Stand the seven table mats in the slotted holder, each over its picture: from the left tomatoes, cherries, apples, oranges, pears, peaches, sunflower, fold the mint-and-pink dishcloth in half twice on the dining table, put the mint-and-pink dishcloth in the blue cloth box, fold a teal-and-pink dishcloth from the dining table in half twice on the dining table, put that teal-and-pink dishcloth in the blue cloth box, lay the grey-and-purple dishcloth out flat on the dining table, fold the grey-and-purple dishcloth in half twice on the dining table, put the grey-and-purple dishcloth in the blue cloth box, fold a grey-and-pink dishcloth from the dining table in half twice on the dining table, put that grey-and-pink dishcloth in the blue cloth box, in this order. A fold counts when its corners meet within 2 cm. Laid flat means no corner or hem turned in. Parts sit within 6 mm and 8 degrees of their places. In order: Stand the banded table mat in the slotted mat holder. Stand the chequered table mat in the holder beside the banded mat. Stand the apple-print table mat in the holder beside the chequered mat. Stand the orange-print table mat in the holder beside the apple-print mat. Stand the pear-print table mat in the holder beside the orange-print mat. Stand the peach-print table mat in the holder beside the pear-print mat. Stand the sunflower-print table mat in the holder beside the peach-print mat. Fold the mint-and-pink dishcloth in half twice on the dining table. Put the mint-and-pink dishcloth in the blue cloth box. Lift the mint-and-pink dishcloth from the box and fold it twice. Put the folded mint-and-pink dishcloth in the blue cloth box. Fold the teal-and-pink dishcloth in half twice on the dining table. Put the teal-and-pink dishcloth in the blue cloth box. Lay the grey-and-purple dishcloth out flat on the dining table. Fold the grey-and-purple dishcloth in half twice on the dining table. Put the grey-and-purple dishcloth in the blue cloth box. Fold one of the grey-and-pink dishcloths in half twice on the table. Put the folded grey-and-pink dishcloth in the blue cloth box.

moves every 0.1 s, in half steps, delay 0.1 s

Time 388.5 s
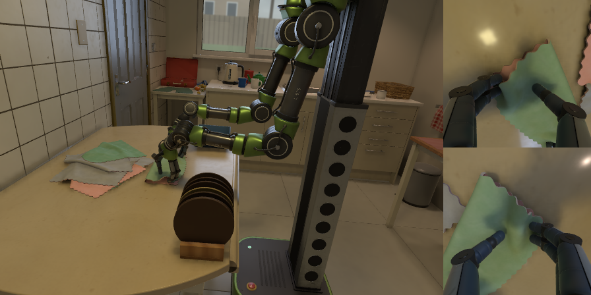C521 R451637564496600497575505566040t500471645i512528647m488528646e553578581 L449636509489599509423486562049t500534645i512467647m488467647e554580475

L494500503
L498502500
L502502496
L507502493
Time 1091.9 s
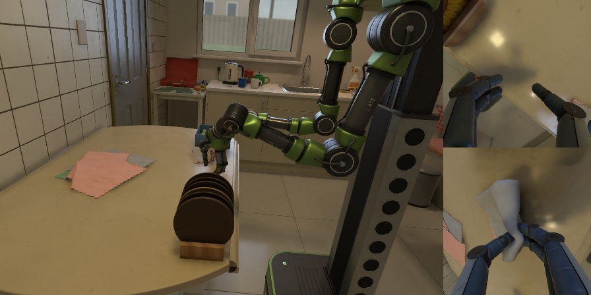C521 R501630573454589496589546507000t500491645i512507646m488508646e625581553 L497610479491599511437486576048t500534646i512468647m488468647e596579447

R514516502500504502500
R516516500
R514516500
R514516500500502502500
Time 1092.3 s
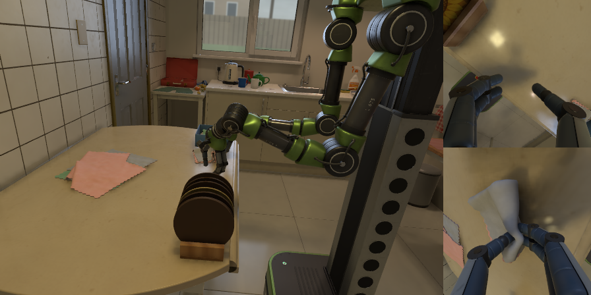C521 R503633573454589497588547506000t500491645i512507646m488508646e627581552 L497610479491599511437486576048t500534646i512468647m488468647e596579447

R514516502
R512512501500504502500
R510508501
hold
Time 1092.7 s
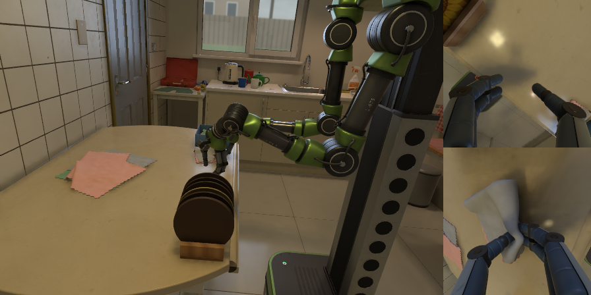C521 R505636573453588498588547504000t500491645i512507646m488508646e629581552 L497610479491599511437486576048t500534646i512468647m488468647e596579447

hold
hold
R502496500500500498500
R502494500t500515491i500490494m500490494
R502494500500500496500t500494498i500509499m500508499
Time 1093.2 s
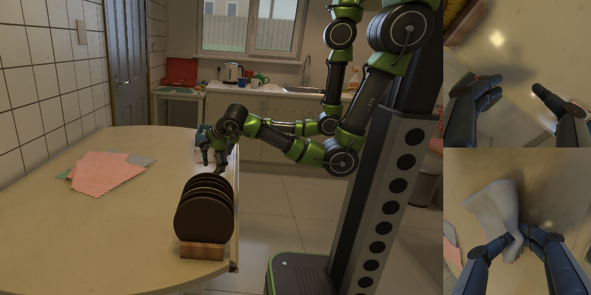C521 R505635573453588498588547504000t500491645i512507646m488508646e629581552 L497610479491599511437486576048t500534646i512468647m488468647e596579447

R506496501t500479500i500521500m500520500
R506496501500500496500t500476501i500523501m500522501
R508496501500500496500i500518501m500518501
R508496499t500493500i500508500m500507500
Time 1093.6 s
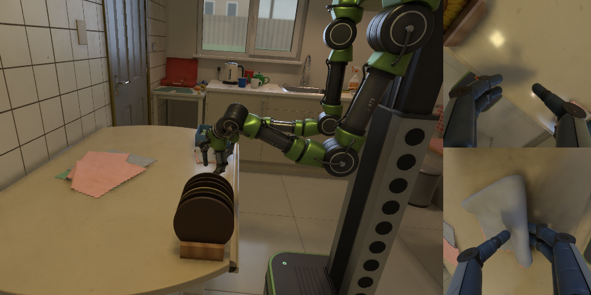C521 R506635573455589498589545504037t500472645i512526646m488526646e629581552 L497610479491599511437486576048t500534646i512468647m488468647e596579447

R508494499500500496500t500499500i500502500
R508494499
R508494501500500496500
R510496501500500496500
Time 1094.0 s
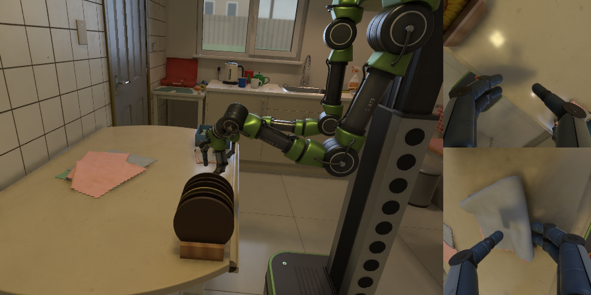C521 R507634573457590498590543504045t500469645i512531646m488530646e630581552 L497610479491599511437486576048t500534646i512468647m488468647e596579447

R514498500
R512496499
R510490499500498502500
R508482501500498504500
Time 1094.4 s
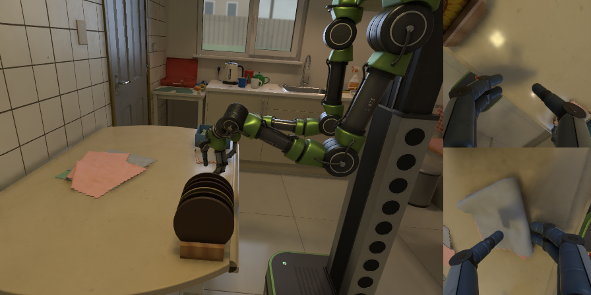C521 R509634573458591498591542505045t500469645i512531646m488530646e631580551 L497610479491599511437486576048t500534646i512468647m488468647e596579447

R512476499499498508500
R514472500499498510500
R520472502501498512500
R525474507500498516500
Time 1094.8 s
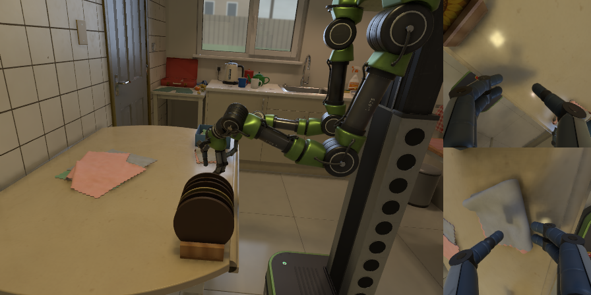C521 R511630573455589497589546506045t500469645i512531646m488530646e634580550 L497610479491599511437486576048t500534646i512468647m488468647e596579447

R531480510500500518500
R535484510498500518500
R535488510498500518500
R529492508498500514500
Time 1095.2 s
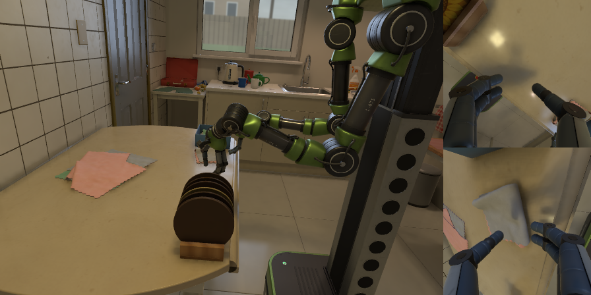C521 R516626575445583496583555506045t500469645i512531646m488530646e641579546 L497610479491599511437486576048t500534646i512468647m488468647e596579447

R519494506501500510500
R512496503
hold
R502498500
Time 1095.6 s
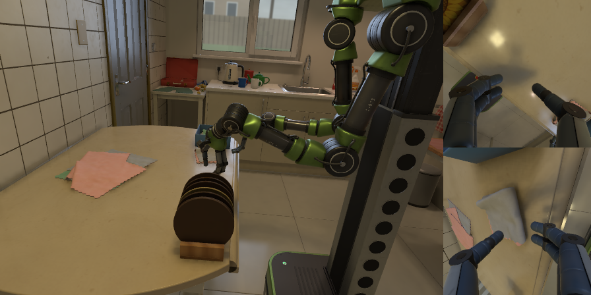C521 R518626576441581497581559506045t500469645i512531646m488530646e643578544 L497610479491599511437486576048t500534646i512468647m488468647e596579447

hold
hold
L501500510t500491500i500509500m500509500
L499504524502502502500t500488500i500512500m500512500
L492510547504502502500t500488500i500512500m500512500
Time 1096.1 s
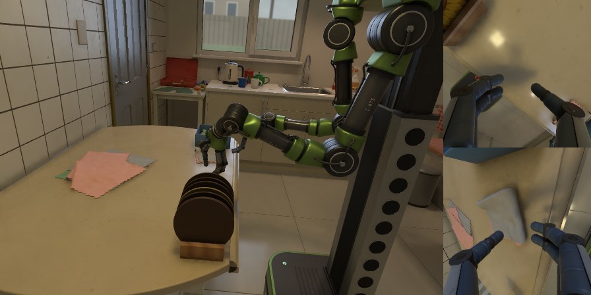C521 R518626576441581497581559506045t500469645i512531646m488530646e643578544 L497610481491599511437485576035t500527646i512475647m488474647e595579447

L488514569505504505500t500494500i500504500m500505500
L483518591507506505500t500493498i500505499m500505499
L482520601507506505500t500497500i500504500m500503500
L479520606509506507500t500495499i500504499m500504499
